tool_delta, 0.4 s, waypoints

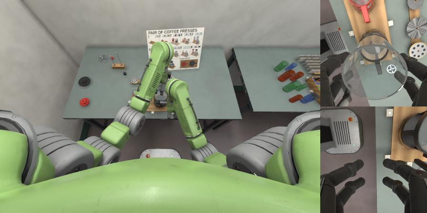R 68 694 274, 0 100 0, 1 0 100, 32, tips 18 -24 146, 18 24 147, -18 24 147, -18 -24 146. L 6 629 410, -1 100 0, 27 0 96, 80, tips 18 50 147, 18 -47 147, -18 -46 146, -18 48 147. Base. Head 0 66. Camera 855, 0 91 41, 100 0 0

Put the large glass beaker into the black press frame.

R500500500t500500500i500500500m500501500r500499500 L500500539500500500485t500485500i501526497m501526496r501471496 B500500500 E500500
